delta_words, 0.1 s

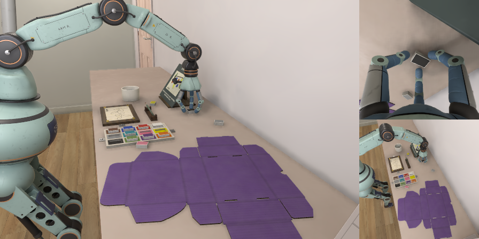R 48 399 1199, 0 100 0, 93 0 38, 45, tips 0 -31 146, 26 15 146, -27 15 147. Base. Camera 418, 0 35 94, 100 0 0

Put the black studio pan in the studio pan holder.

R right 0 close 3t500506500i496498500m503499500 B500500500
